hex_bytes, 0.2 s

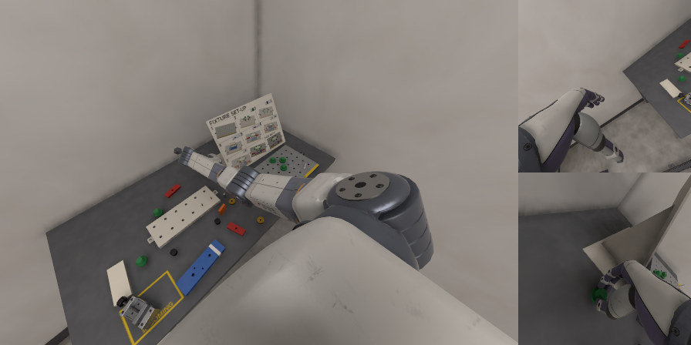R -239 686 590, 0 100 0, 49 0 87, 17, tips 15 30 124, 24 62 125, 6 63 124, -9 41 58, -21 40 53. L -561 238 -238, 0 100 0, 71 0 -71, 96, tips 15 12 123, 21 -106 124, 4 -106 125, -13 -107 122, -28 -104 102. Base. Head -45 50. Camera 722, 0 77 64, 100 0 0

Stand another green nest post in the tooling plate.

8008007DE800800800F98800800800800800800800800800800800800800800800800800800800800800000800800800800800800800800800800800800800800800800800800800800
